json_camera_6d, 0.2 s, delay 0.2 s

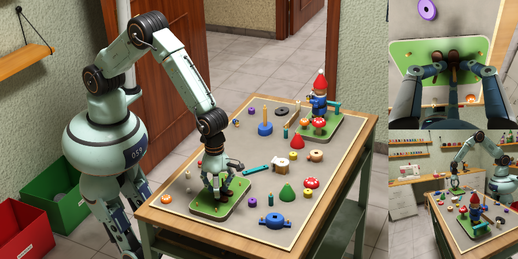R 76 197 1720, 9 87 49, -90 28 -34, 30, tips 0 -23 146, 20 12 146, -20 12 146. Base. Camera 1126, -9 -85 -52
{"arm": {"position": [0.076, 0.197, 1.720], "rotation": [0.437, 0.405, -0.803, -0.895, 0.284, -0.344], "gripper": 0.030, "thumb": [0.000, -0.023, 0.146], "index": [0.020, 0.012, 0.146], "middle": [-0.020, 0.012, 0.146]}, "base": [0.000, 0.000, 0.000]}

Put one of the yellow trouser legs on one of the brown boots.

{"arm": {"position": [0.087, 0.136, 1.699], "rotation": [0.429, 0.407, -0.806, -0.900, 0.273, -0.340], "gripper": 0.041, "thumb": [0.000, -0.029, 0.146], "index": [0.025, 0.015, 0.146], "middle": [-0.025, 0.014, 0.146]}, "base": [0.000, 0.000, 0.000]}
